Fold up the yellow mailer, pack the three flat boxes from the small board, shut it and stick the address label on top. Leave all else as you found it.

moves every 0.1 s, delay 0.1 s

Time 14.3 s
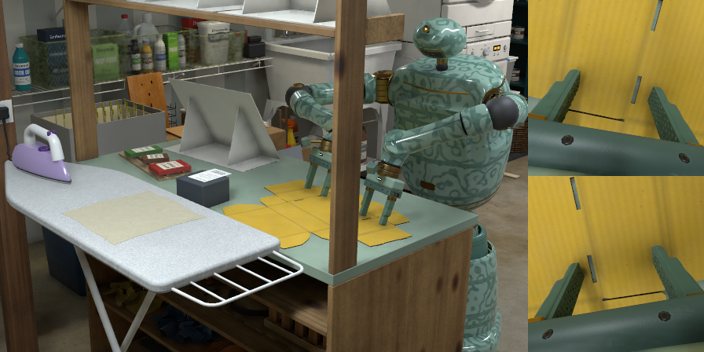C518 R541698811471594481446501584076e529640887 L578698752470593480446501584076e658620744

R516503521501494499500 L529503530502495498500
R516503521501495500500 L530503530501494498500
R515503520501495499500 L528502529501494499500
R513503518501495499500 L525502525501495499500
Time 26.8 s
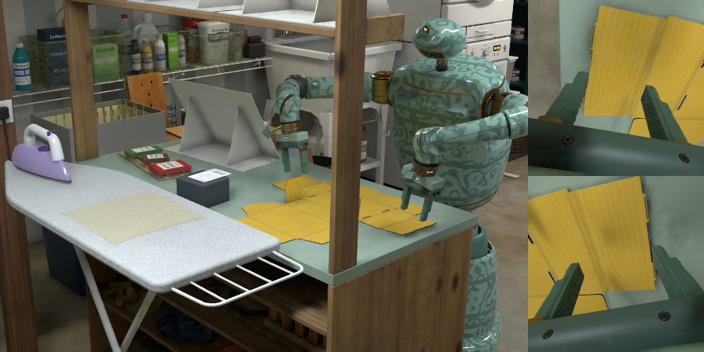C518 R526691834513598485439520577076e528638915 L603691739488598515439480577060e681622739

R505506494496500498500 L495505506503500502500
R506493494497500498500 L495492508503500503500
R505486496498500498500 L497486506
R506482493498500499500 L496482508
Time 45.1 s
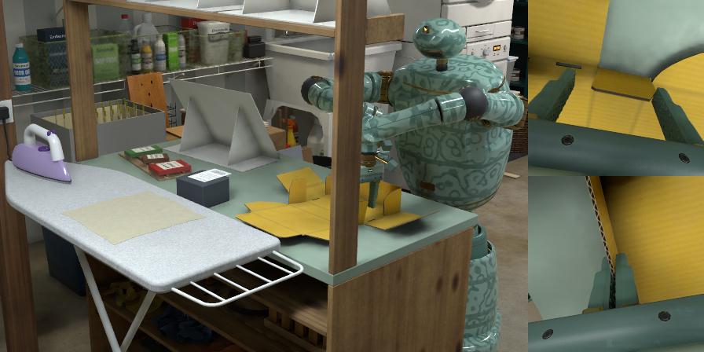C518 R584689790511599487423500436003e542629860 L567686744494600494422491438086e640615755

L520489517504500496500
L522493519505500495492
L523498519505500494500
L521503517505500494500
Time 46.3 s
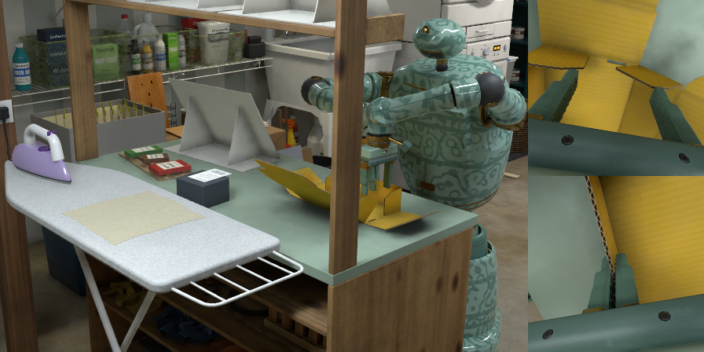C518 R584689790511598487423500437003e542629860 L578676752498600498422498437080e650606753

L481490481498499502500
L481496481498499502504
L484498485498499502500
L489499489498499502500
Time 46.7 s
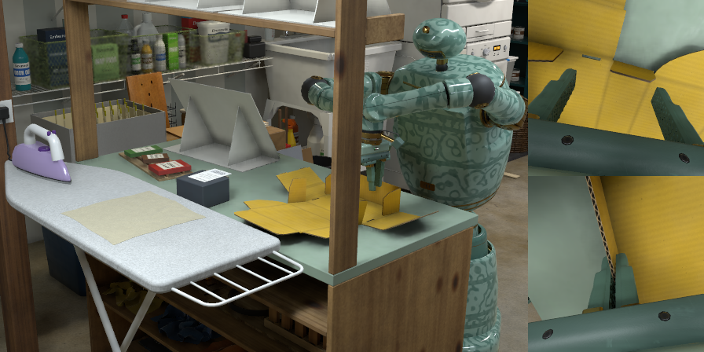C518 R584689790510599486422499437003e542628860 L570672744495600496424494436084e644607756

L495499495
L499500498499500501500
hold
hold
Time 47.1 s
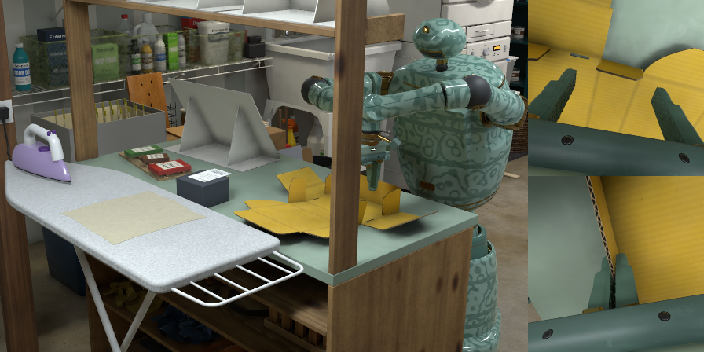C518 R584689790510599486422499437003e542628860 L568672742494600494424491436084e642608757

L499506500
L496514499
L494523497
L492531496
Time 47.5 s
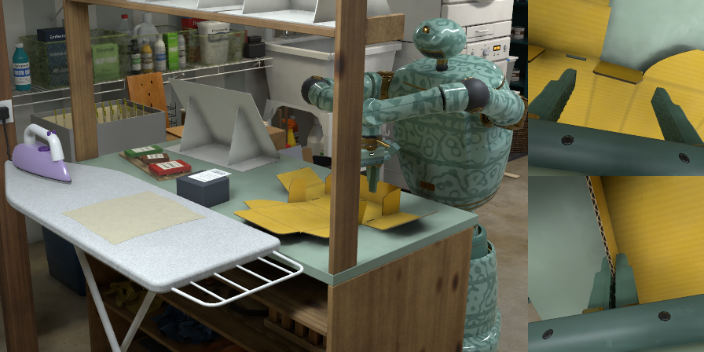C518 R584689790510599486422499437003e542628860 L566676742494600494424491436084e641610757

L492534495500501501500
L492533495
L495525498
L499515501500500500500
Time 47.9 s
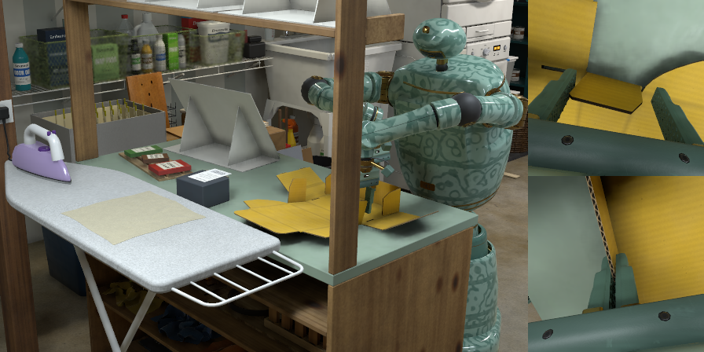C518 R584689790510599486422499438003e542628860 L563691740493600495423491436084e636620757

L504504503
L507497505
L508490506
L508487507
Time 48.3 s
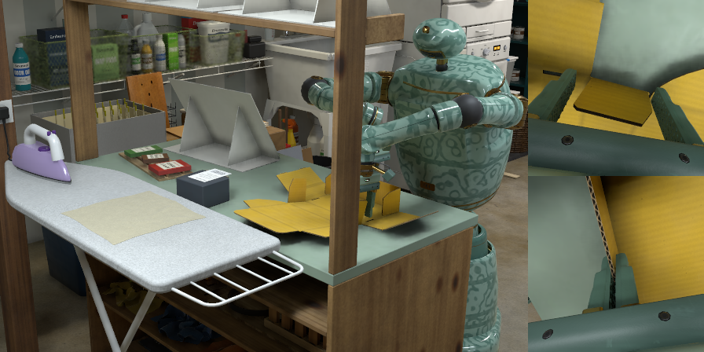C518 R584689790510599486422499437003e542628860 L565692741493600495423491436084e637621756

L510484508
L512483510501500499500
L514483512502500498500
L515484514503500497500
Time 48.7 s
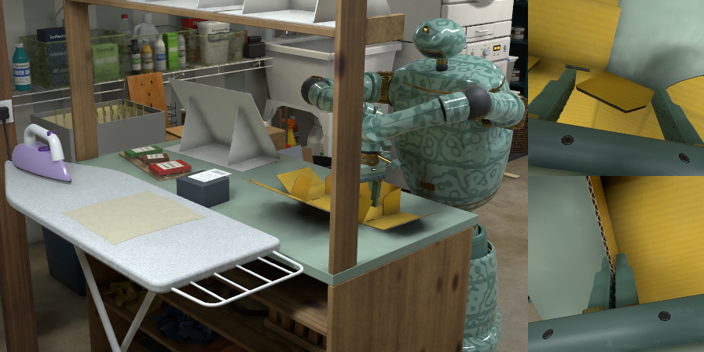C518 R584689790510599486422499437003e542629860 L569686745494600495423492436085e642615754

L517486515503500496500
L519488516503500496491
L519493516503500497500
L517496514503500497500e508490498
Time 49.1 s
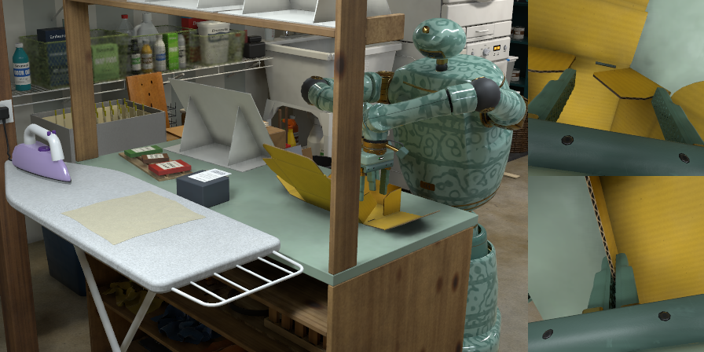C518 R584689790511598487423500437003e542629860 L576680751498600498423497436076e647609753

L511499509
hold
hold
hold
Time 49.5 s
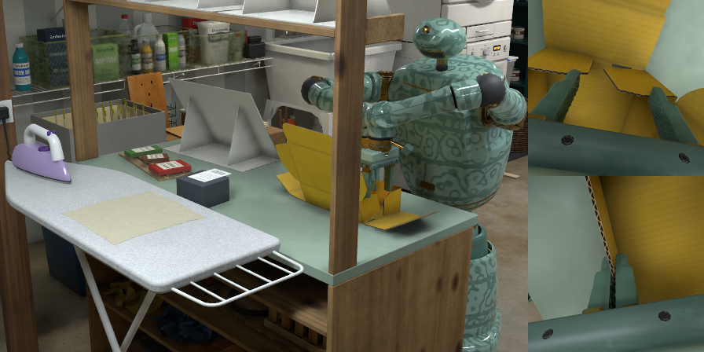C518 R584689790511598486422500437003e542629860 L580679754499600500423499436076e650606752

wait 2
L503501502
L506501503501500499495
L509503506
L512505509501501498493
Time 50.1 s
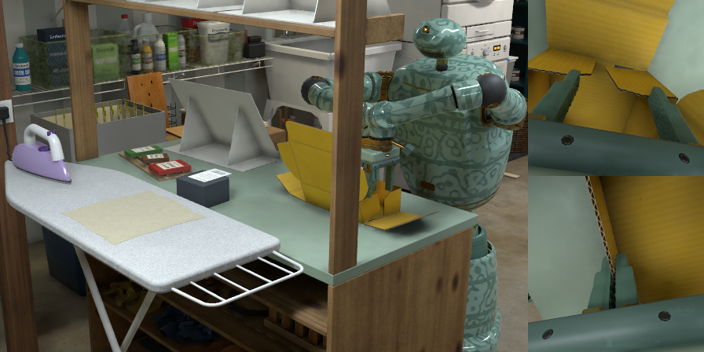C518 R584689790511598486422500437003e542629860 L581679754500600500423500436075e651606752

L512506510502501498500
R499500500500501500531 L509507508
L505506504
R499499499 L501504501499500500496
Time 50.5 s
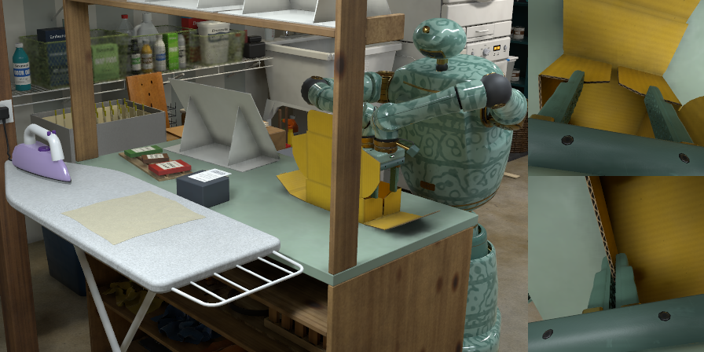C518 R584689790511598486422500437008e542629861 L585681758501600502423502436068e654606750

R500491499 L499505501
R501482500 L498504503500500500497
R501475500 L497505505
R499469501500501500500 L495504506
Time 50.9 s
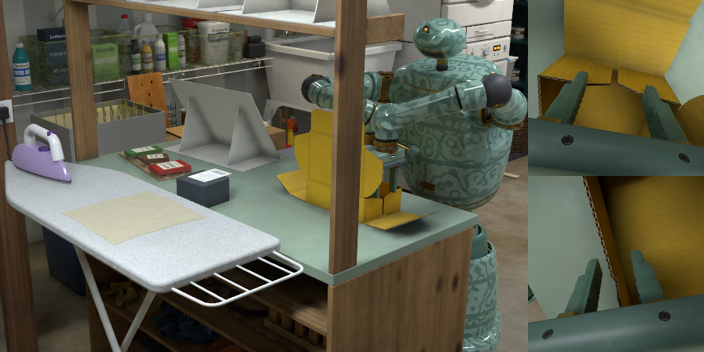C518 R584685790511598486422500437034e542627861 L585681758501600501423501436061e654606750

R493461506500502500500 L495505506
R486458514500506499500 L496505505
R475469524500515496500
R465483531499525494500
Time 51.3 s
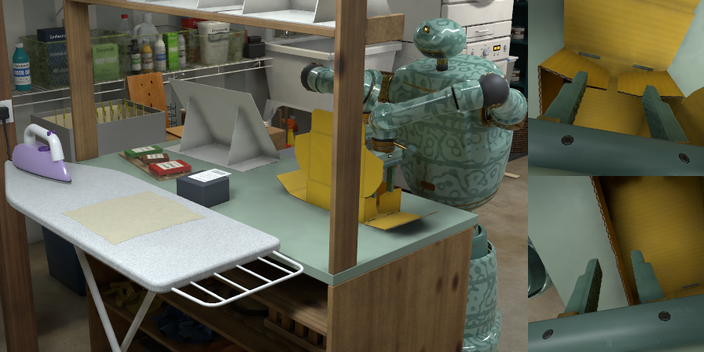C518 R581669793511598485419500441034e540617865 L583682760500600501423501436061e652606751

R460492534499529493500 L499504502
R460498535499529492496
R459501535499530492500
R458503535499530493494
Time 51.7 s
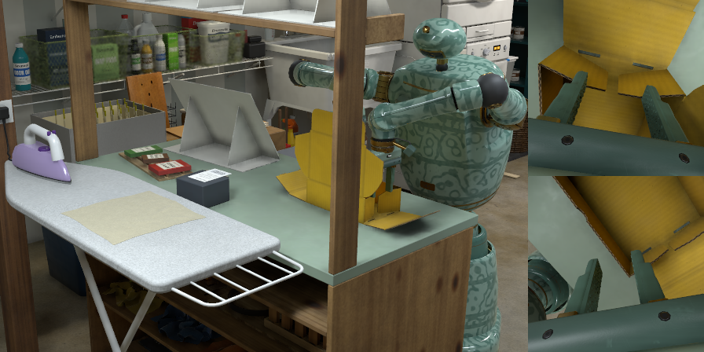C518 R564664807514597478403509478030e531619887 L583682761500600501423500436061e652606751

R458506534499530493500
R457508532499530493493
R456512530499529493500
R456516527499529493493
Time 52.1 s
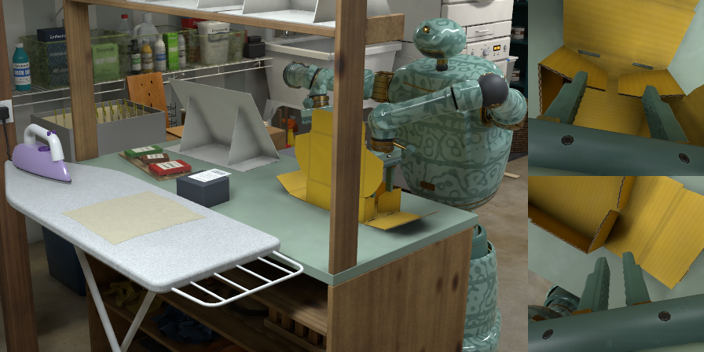C518 R545666822512594470405520523017e528625910 L583682761500600500423500436061e652606751

R456522522499529493500
R457526518499528493500
R463525514499524495500
R470521510499519496500
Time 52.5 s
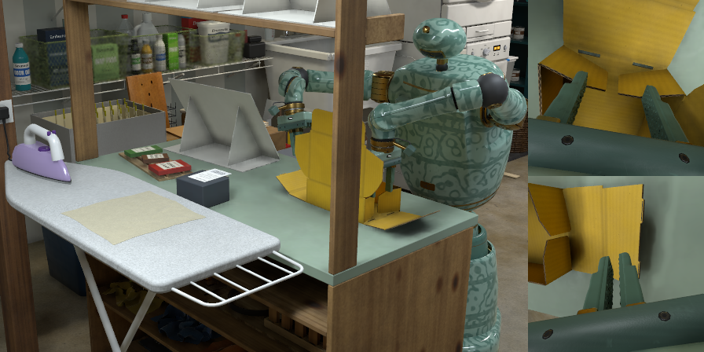C518 R525676832509593463426531560009e529633924 L583682761500600500423500436061e652606751

R479515506499511498500
R486510505500503500503
R493505503500500501503
R499502500500500501496
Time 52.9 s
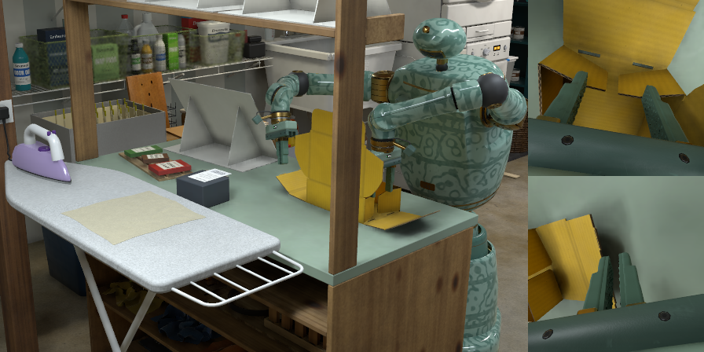C518 R515683835506592461440534572012e530636927 L583682761500600500423500436061e652606751

hold
hold
R500499500
hold
hold
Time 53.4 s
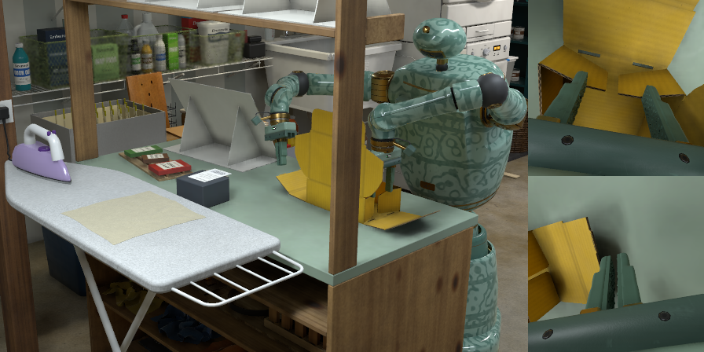C518 R514683835505592461440534572006e530636927 L583682761500600500423500436061e652606751

R502514497500500499500
R503526494
R505523492
R507510492499500500504
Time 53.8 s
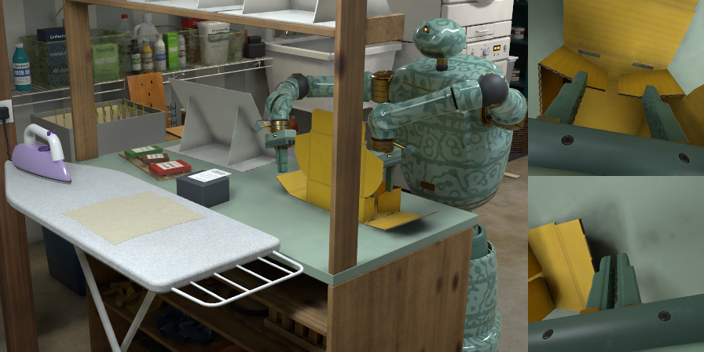C518 R515690833506592461440534572006e530638926 L583682761500600500423500436061e652606751

R510488489497501501500
R513469484494502502511
R518460476490503502500
R524461470488504501525e498491493
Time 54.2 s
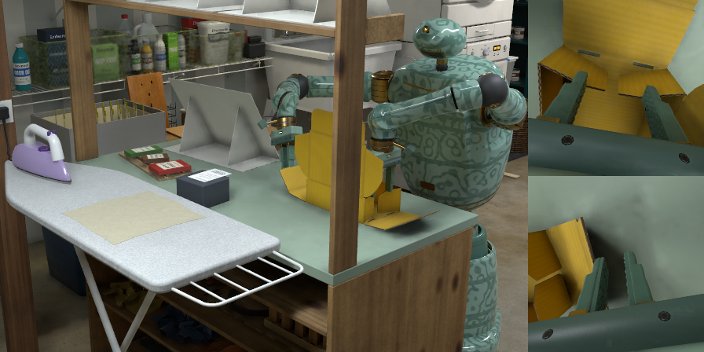C518 R520683827503589455441538571020e529638924 L583682761500600500423500436062e652606751

R528471465487504501500
R531483463488504501523
R531497463490504501500
R530508464491503501511
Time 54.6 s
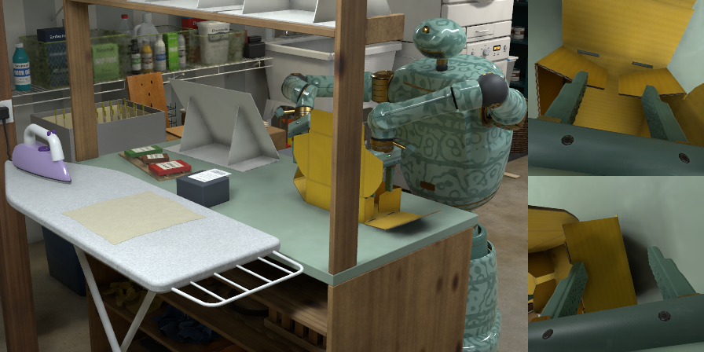C518 R533672812498580439445550567068e528637919 L583682761500600501423501436061e652606751

R527516468493502500500
R522519474496500498493
R517516481499499499500
R511512488502500501485
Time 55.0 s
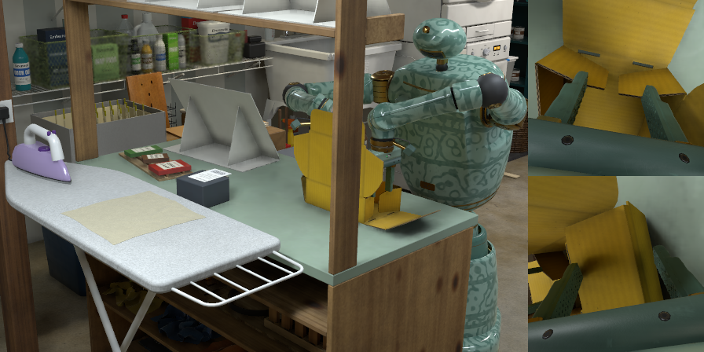C518 R544678799497574433447556564072e527643907 L583682761500600501423501436061e652606751

R505511494504500503500
R501512498505500504496e500495489
R500514501507500505500
R499515502509500507491
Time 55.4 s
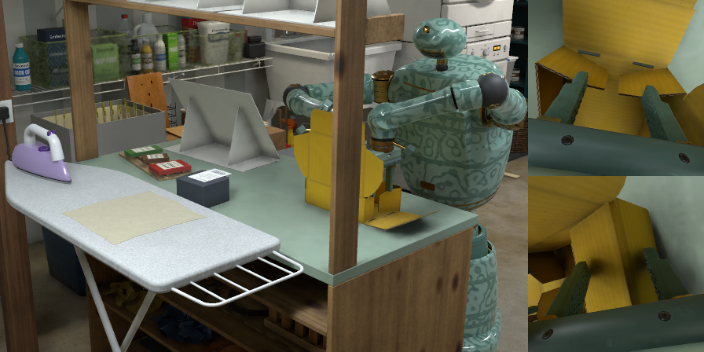C518 R546683796493577437445549567061e527643901 L583682761501600501423501436061e652606751

R498515502511499509500
R497515503514499511492
R497513503519500515500
R498510502522500518497
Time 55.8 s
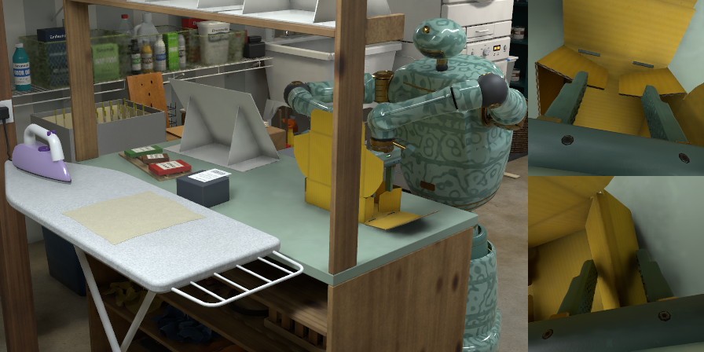C518 R545690798481586452438527574044e528639893 L583682761501600501423501436061e652606751

R497507503521500518500
R495505505517501515471
R494502507512501510500
R494501507508500506490
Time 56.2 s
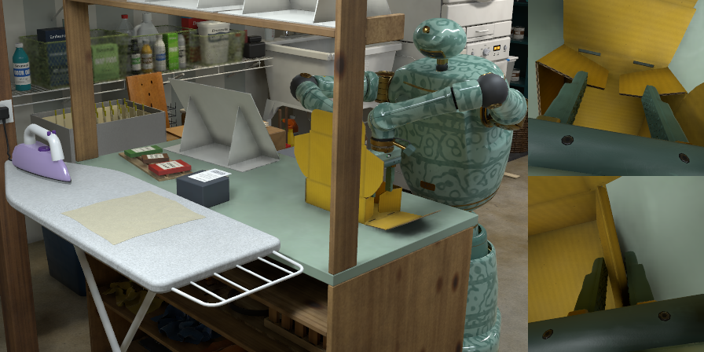C518 R544692799460589477436491576018e533629876 L583681761500600501423501436061e652606751

R495501506504500503491
R496501505501501500492
R496502504499502499492
R497502503498501498493
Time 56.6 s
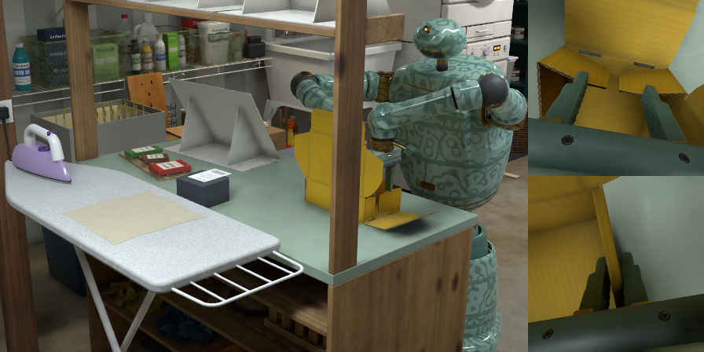C518 R543692801460589478436490576014e533628876 L583681761501600501423501436060e652606751

R497501502497501498494
R497501502497501498494
R498502501497501497495
R498503501498502498500
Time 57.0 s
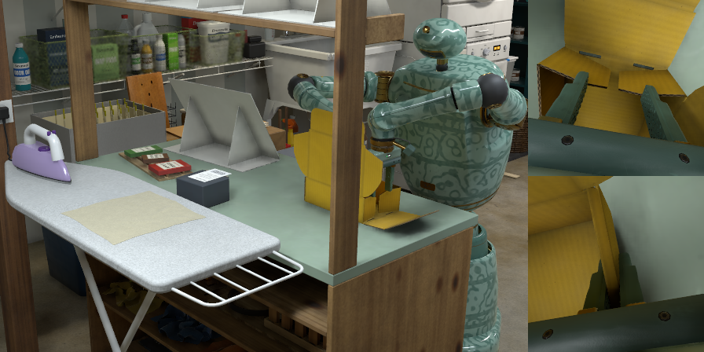C518 R543693801465589471435499576009e531631881 L583681761500600502423501436059e652606751

R498505501500501500500
R498509501502501502500
R497511502504501503507
R497512502506501505500
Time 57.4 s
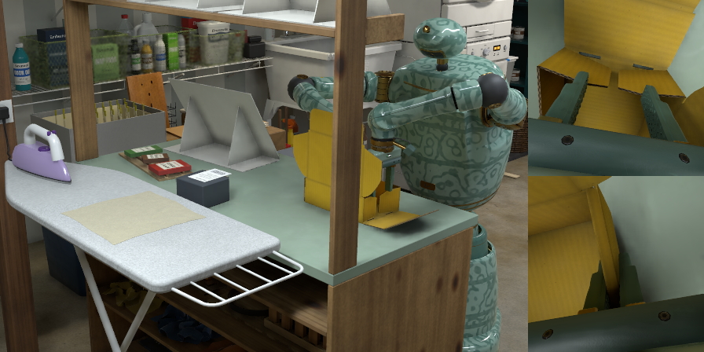C518 R543693801465589471435500576009e531632882 L583681761500600501423501436060e651606751

R497513502
R498512502504501502510
R497514502505501503500
R497512501505501506500
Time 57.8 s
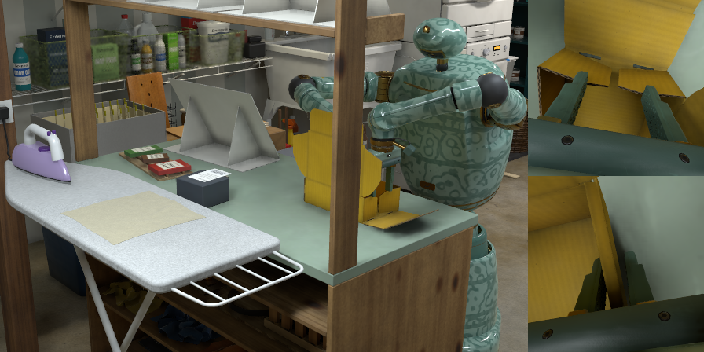C518 R543695801463590476436494576021e532631879 L583682761501600501423501436061e651606752

R497512501
hold
R497512501
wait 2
R498505499500502504507
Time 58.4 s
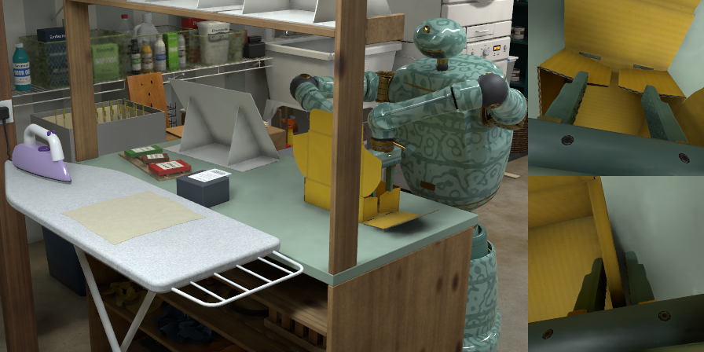C518 R543695802462590479435490575022e533630877 L583681761500600501423501436061e651606751

R499499498500502504509
R499495496
R500493496500501504481
R500494498501501504500
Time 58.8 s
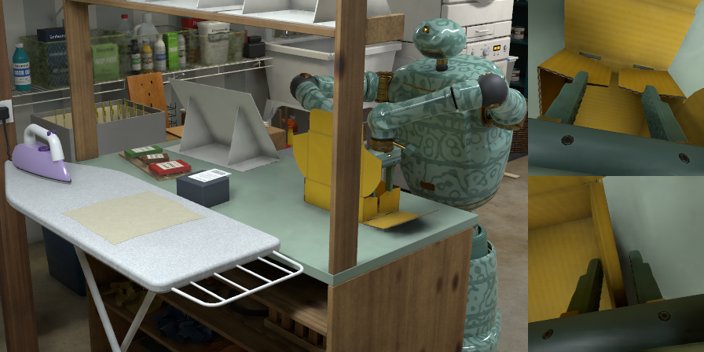C518 R543694801460589480436488576031e533629876 L583682761501600501423501436060e652606751

R500497499501500503477
R499500500500500501500
R498502501499501501500
R498502502499501500500
